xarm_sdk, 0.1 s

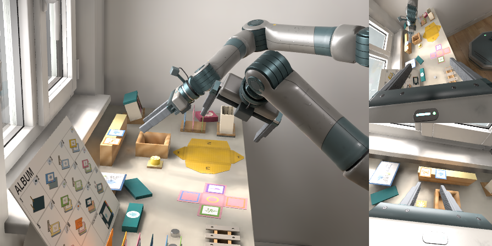R 731 -473 135, 68 -27 -68, -38 -93 0, 64. L 656 56 338, -7 -73 -68, -84 41 -36, 128. Base. Camera 1132 1141 784, -29 -89 -36, -95 29 6
right.set_servo_cartesian([731.1, -473.4, 134.6, -179.7, -47.2, -22.4])
right.set_gripper_position(427)
left.set_servo_cartesian([655.7, 55.8, 338.3, -151.7, -39.7, -135.2])
left.set_gripper_position(850)
base.move(0.0, 0.0, 0.0)

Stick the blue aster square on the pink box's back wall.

right.set_servo_cartesian([774.7, -528.4, 125.9, -179.8, -49.1, -21.3])
left.set_servo_cartesian([655.8, 55.8, 338.2, -151.6, -39.7, -135.3])
